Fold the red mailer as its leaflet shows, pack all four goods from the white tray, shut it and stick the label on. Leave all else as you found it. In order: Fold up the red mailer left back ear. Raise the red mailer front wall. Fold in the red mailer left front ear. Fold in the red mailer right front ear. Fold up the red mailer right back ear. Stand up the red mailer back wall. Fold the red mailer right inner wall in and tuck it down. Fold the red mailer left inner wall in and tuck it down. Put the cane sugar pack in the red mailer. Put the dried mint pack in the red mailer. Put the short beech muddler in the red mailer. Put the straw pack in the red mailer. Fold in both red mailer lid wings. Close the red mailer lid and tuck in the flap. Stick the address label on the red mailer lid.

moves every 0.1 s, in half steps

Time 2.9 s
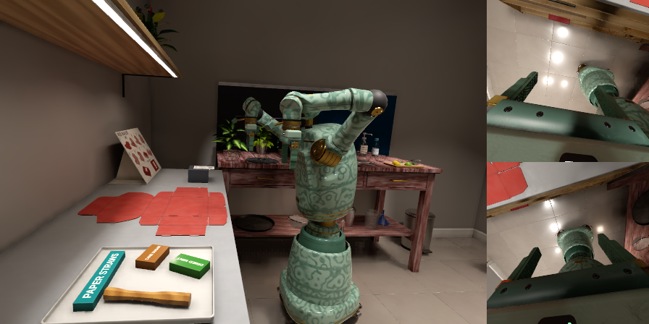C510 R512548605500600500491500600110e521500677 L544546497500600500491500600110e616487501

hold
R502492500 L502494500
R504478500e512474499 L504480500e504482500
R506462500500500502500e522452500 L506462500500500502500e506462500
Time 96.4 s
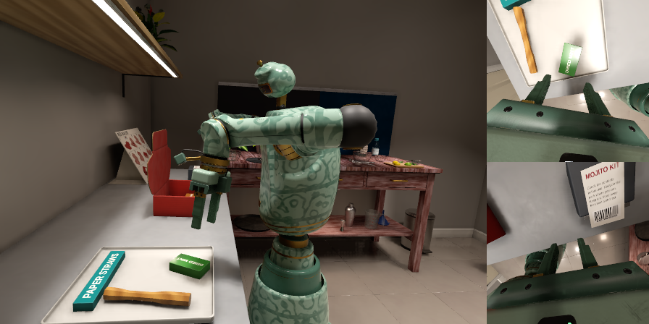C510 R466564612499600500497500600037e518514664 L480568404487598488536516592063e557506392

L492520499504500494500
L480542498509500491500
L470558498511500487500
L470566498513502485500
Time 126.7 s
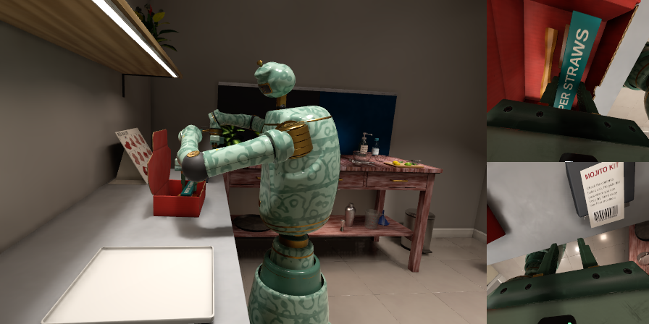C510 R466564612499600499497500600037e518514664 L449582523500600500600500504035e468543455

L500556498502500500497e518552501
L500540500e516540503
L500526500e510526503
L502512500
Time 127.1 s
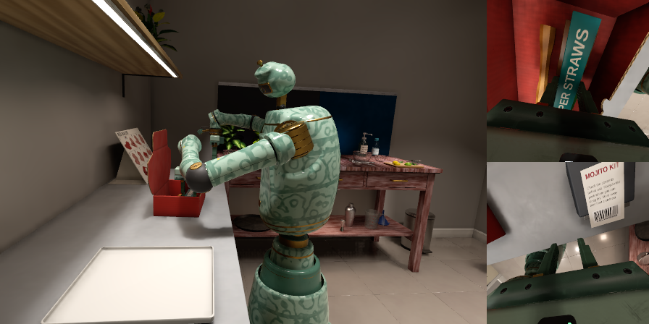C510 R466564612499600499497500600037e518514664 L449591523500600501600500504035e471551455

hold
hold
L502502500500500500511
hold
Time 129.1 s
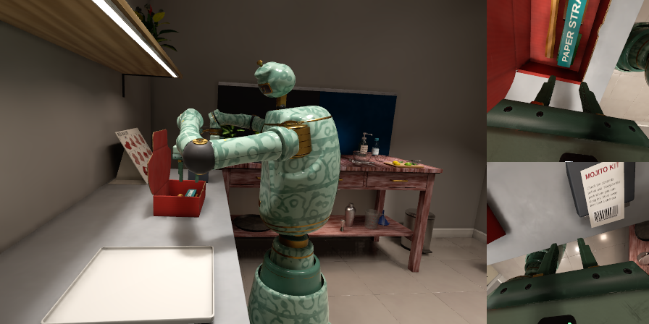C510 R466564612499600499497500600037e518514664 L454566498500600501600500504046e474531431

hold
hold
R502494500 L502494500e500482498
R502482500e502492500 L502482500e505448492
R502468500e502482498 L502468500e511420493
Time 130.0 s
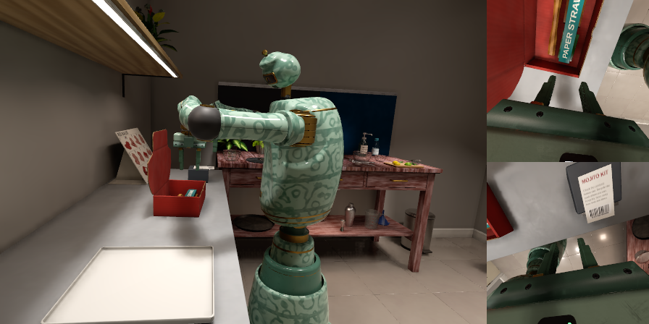C510 R467552612498600499498501600037e519506664 L454553498500600501600500504046e477507430

R500460500e500462496 L500460500e512442503
R500460500e500464496 L500460498e512444503
R500458500e500464496 L502458500e512442503
R500460500e500464496 L502460500e510446505
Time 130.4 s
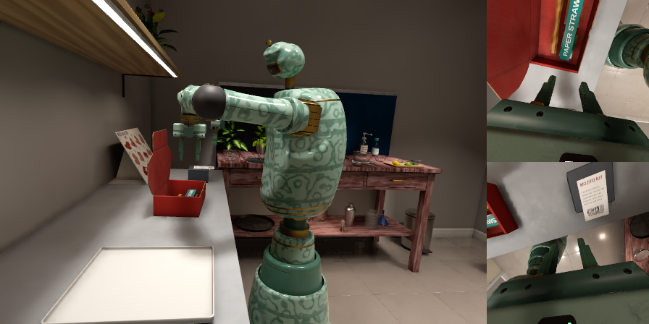C510 R467543612498600499497501600037e520498663 L454545498500600501600500504046e480494430

R502466500e500468498 L500466500e510452505
R500466500e500468496 L500466500e510450505
R500468500e500466496 L500470500e510450505
R500482500502500498500e498478498 L500482500500500500500e506464504
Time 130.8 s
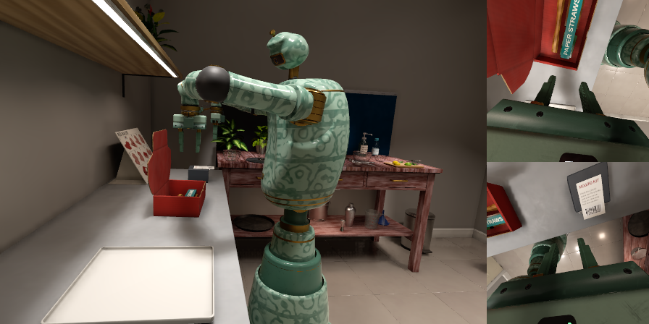C510 R466536612498600499497501600037e520490662 L454538498500600501600500504046e482483431

Re496494498 L500496498
R498500500500500500500
hold
hold
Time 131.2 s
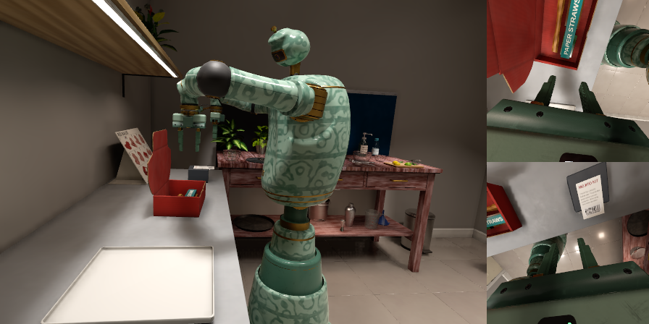C510 R466535612499600499497500600037e519490662 L453537498500600501600500504046e482481431

hold
R502498500 B496501501
B485502502
B473503504
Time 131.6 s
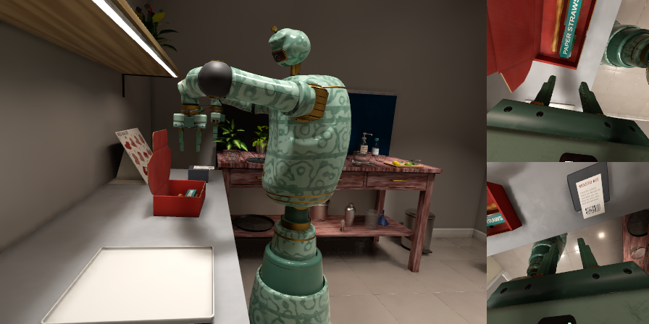C510 R467536612499600499497501600037e522490662 L455538497500600501600500504046e485481431

B469504504
B478503503
hold
hold
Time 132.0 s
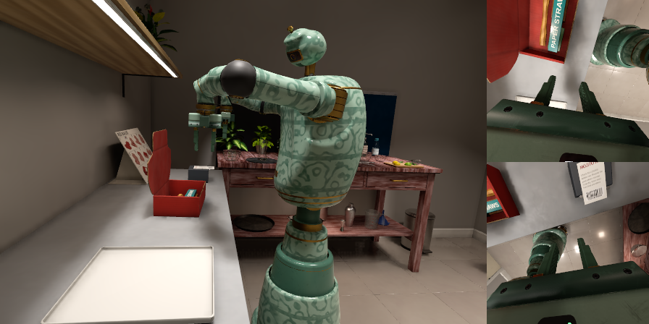C510 R479534610498600500496500600037e530490660 L467536495499600501600501505046e495481429

hold
hold
hold
hold
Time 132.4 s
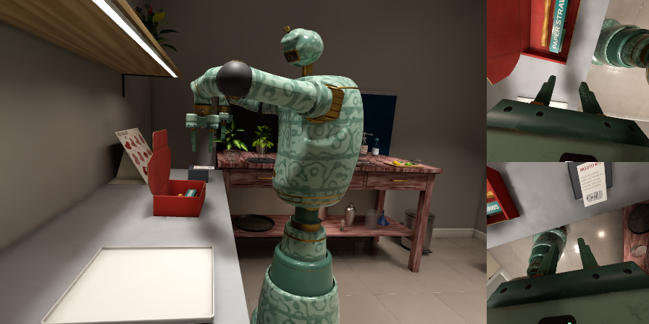C510 R477535610498600499496500600037e529490660 L466537495500600501600500505046e495481429

hold
R479506482494476506500 L489506489502500500500
R465512465487452511500 L484510477504500500500
R454516452483438515500 L475516466508500499500
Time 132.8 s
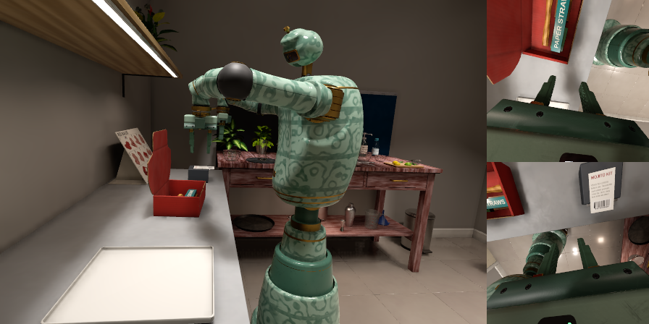C510 R473537606496600494479505598037e527491660 L463538493500600502600500505046e495483427

R446518448480434519500 L465520457510500499497
R444520447480430519500 L458526451510500499500
R446518448480428519500 L452528444510500499500
R446518448480428519500 L446530442510500499500
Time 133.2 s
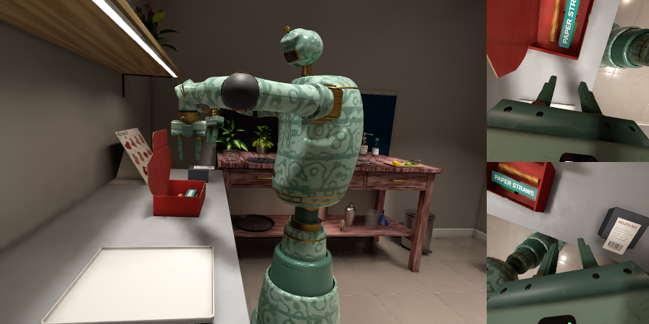C510 R462541595492597476434513574037e521496656 L455544483501600510600498505043e499490421

R444520445480430521500 L442530445510502499500
R440520445480430521500 L435528453510502499500
R436520447480430519500 L429522462508500499500
R420522450481432517500 L426518474
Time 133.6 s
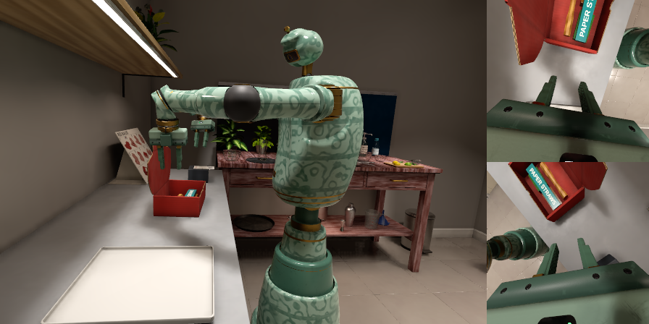C510 R451545585496592461407511536037e510504648 L443549473503599516600497504043e499496422

R403522454483438517500 L423512484502500502500
R392518466487458513500 L430510493502500502500
R395514478493478508500 L442506499
R417510489498490506500 L456502503
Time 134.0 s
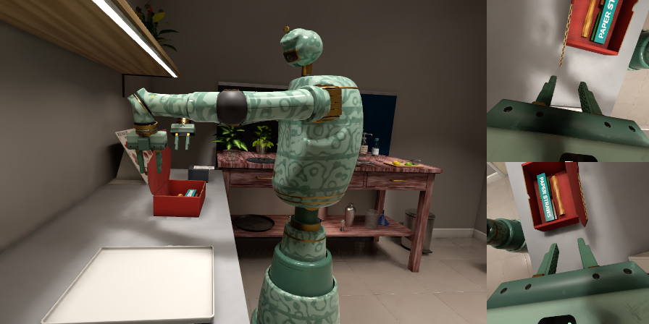C510 R428550576506586450400505497037e494508628 L427553469503598519600496504043e493498433

R440506495 L468500501
R468502500 L484498503
hold
hold
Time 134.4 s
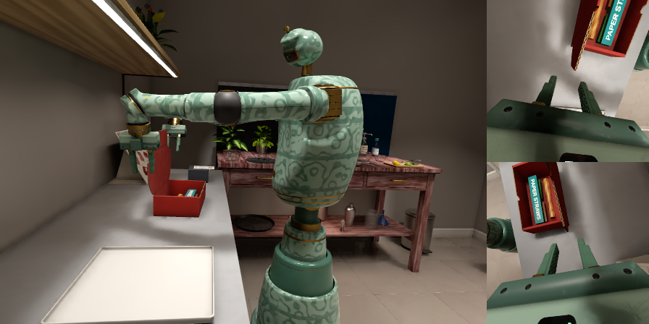C510 R420551575505586450400503495037e488507619 L423553469503598518600496504043e490498438

R500498500
hold
hold
hold
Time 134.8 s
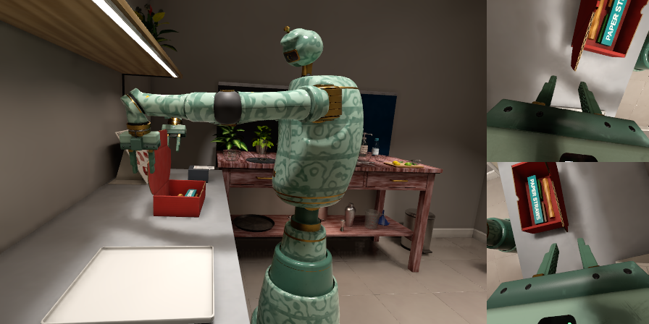C510 R420551575505586450400503495037e488507619 L423553469503598518600497504043e490498438

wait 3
R502498500 L500498500
L500498502
hold
hold
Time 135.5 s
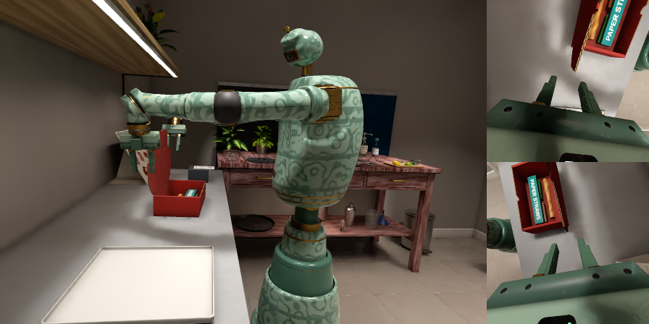C510 R420551575505587450400503495037e488507619 L422553470503598518600497504043e490498438

R502498500
R502500498500500500496 L502498502500500500493
R501508486500498500500 L503500514500498500500
R500518470500494500495 L506500531502498500494
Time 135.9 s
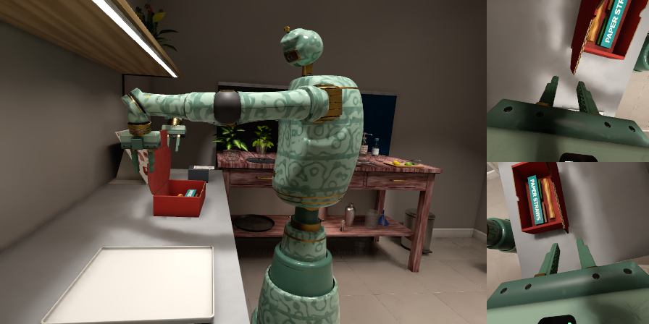C510 R420552573505586450400503494028e488507619 L423553472502598518600497505030e490498439

R501522462500492500500 L507500537502498500500
R501522462500492500500 L505500537502498502496
R500520468500494500500 L505498533
R502516476502494500472 L504498524502498500474
